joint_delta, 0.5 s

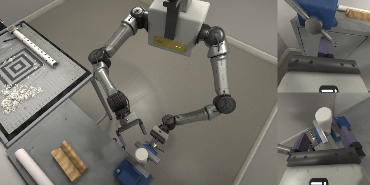R joints 83 15 -73 70 -102 43 0, 713 58 222, 51 69 -52, 80 -60 0, 93. L joints 50 33 -79 89 -46 -42 -75, 661 122 -3, 96 -27 -1, -27 -96 -4, 0. Torso joints 414. Base. Camera 889 202 978, -45 -25 -86, -42 90 -4

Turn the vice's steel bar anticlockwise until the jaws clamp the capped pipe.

R500504500504500501499500 L505489497512512490481501 B500500500
